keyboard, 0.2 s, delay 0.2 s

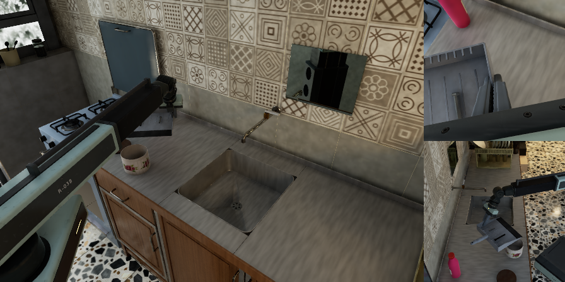R -214 711 1278, 0 87 50, 100 -1 1, 3. Camera 1816, -2 57 82, 100 4 0

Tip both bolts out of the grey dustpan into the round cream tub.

> a41 s17 q6 x3
